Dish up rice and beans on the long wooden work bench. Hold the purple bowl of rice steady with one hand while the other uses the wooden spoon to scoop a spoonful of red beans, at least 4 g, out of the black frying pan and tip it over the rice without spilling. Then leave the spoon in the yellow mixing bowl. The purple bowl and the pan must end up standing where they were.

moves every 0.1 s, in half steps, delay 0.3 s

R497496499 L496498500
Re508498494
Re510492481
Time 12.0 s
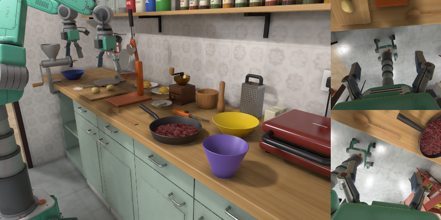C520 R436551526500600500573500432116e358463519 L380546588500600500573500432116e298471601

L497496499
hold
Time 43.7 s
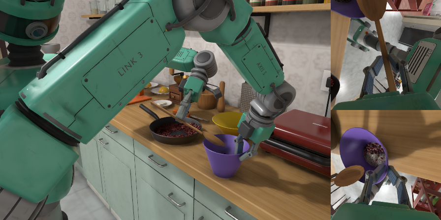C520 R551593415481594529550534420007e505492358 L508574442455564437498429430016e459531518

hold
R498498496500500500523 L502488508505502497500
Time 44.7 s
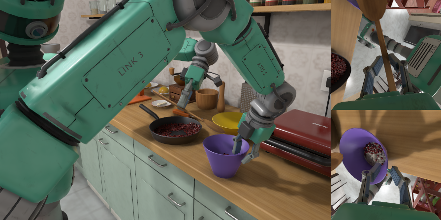C520 R551593415481594529550535420030e505492357 L510568454458573447492439421016e455525519

R505460484 L520508571529494491500
R503442471 L545516564528494494500
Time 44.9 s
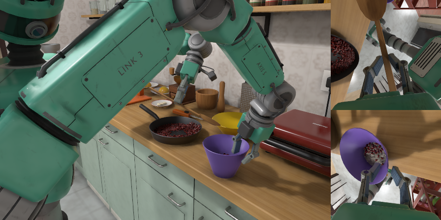C520 R551593415481594529550534420030e505492358 L507567463463581454492448415016e450521523

R495432457 L565520558528496494500
R483428443 L574524554528496494500e554504460
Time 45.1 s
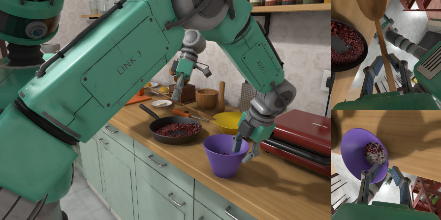C520 R551591415481594529550534420030e505491357 L506568472468587462493458409016e445519525

R473434437 L574524554528496494500e559510457
R475448448 L575526556528496494500e559512453
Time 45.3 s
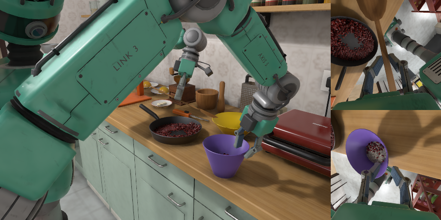C520 R552588414482594529550534420030e504488355 L508569478470590468494465407016e446518524

R481466465 L575528556527498495500e561514448
R491484482 L571538548525498496500e561526448
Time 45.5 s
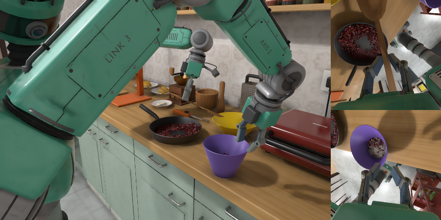C520 R550579407482594529550534420030e500482350 L518572486472594479496477403016e451517520

L564548539520498496500
R497498499 L552558522513498495500
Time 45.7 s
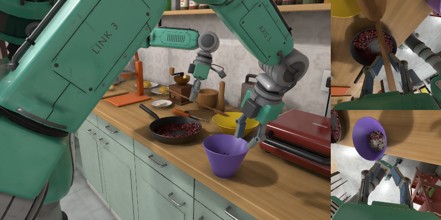C520 R548574402482594529550535420030e497477345 L523574490473595485497484401016e456518516

L539564509
L526560498503500496500
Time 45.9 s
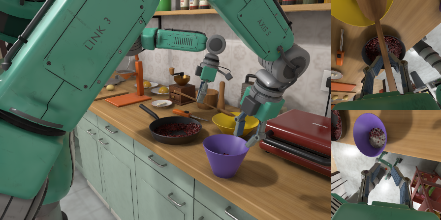C520 R547571399482594529550535420030e495475344 L533579498474596496498495400016e462520511

L516548496
L509530495500502496500
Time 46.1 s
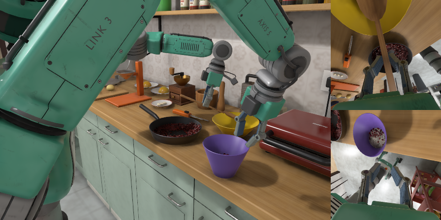C520 R547571400482594529550534420030e495475344 L538584501475597500499500400016e467524507

L504514495
L500504496
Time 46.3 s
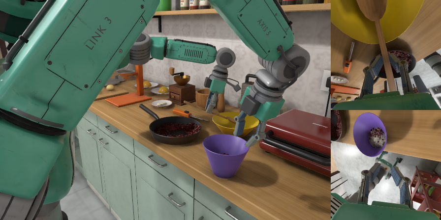C520 R547571400481594529550534420030e495475344 L542591501476597501499501400016e470528505

hold
hold
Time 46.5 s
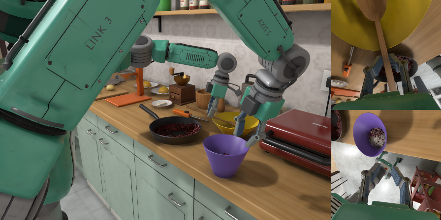C520 R547571400481594529550534420030e495475344 L543595501477597501498501400016e471530504

hold
L496496497500500500534
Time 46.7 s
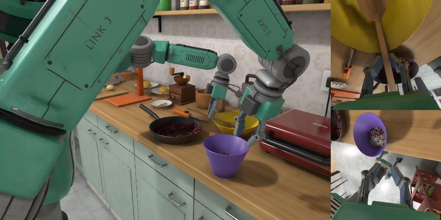C520 R547571400481594529550534420030e495475344 L543596501477597501498501400016e471530504

hold
hold
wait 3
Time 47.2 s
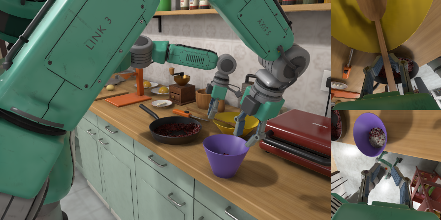C520 R547571400481594529550534420030e495475344 L543596501477597501498501400016e471530504

hold
hold
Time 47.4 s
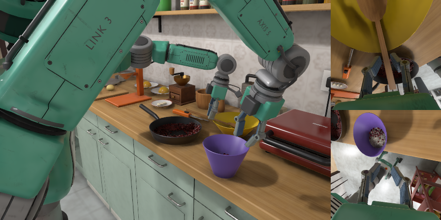C520 R547571400481594529550534420030e495475344 L543596501477597501498501400036e471530504

L496490497
L495476496
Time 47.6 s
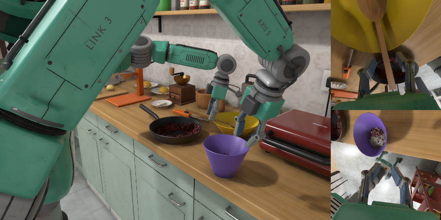C520 R547571400481594529550534420030e495475344 L543596501477597501498501400050e471530504

L489456497
L478434498e486478512
L463420499
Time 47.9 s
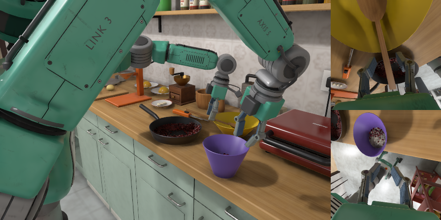C520 R547571400481594529550534420030e495475344 L543596501477597501498501400050e471530504

L450414499
L443416499
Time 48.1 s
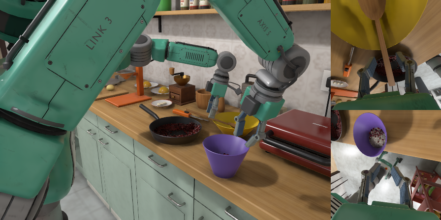C520 R547571400481594529550534420030e495475344 L543592501477597501498501400050e470527504

L440420498
L450436499
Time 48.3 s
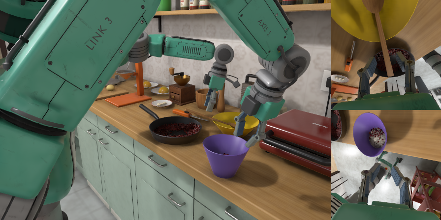C520 R547571400481594529550534420030e495475344 L539584501478597501498501400050e466524508

L463454499
L480474497
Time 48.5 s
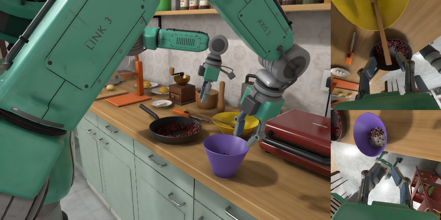C520 R547571400481594529550534420030e495475344 L535578501478598501498501400050e461518511

hold
L496496497
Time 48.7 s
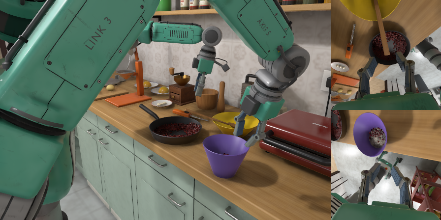C520 R547571400481594529550534420030e495475344 L529570501478598502498501400050e456513514

hold
hold
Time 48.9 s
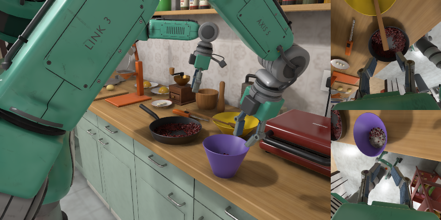C520 R547571400481594529550534420030e495476344 L526566501478598501498501400050e454512515

hold
hold
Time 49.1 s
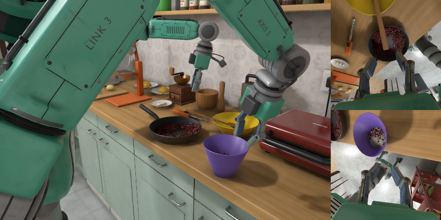C520 R547571400481594529550534420030e495476344 L526566501477597501498501400050e454511515

hold
hold
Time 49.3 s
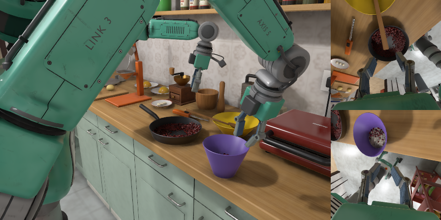C520 R547571400481594529550534420030e495476344 L526566501477597501498501400050e454511515

hold
hold
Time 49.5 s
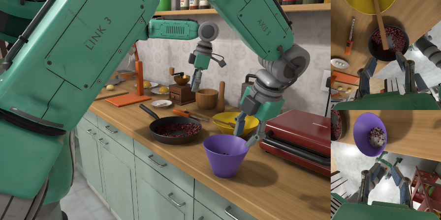C520 R547571400481594529550534420030e495476344 L526566501477597501498501400050e454511515

hold
hold
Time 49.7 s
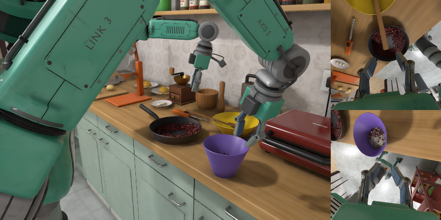C520 R547571400481594529550534420030e495476344 L526566501477597501498501400050e454511515

hold
hold
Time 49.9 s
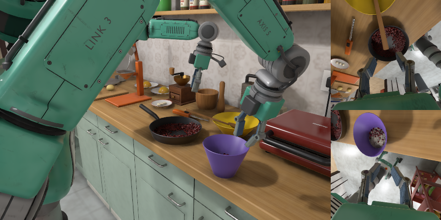C520 R547571400481594529550534420030e495476344 L526566501477597501498501400050e454511515

done
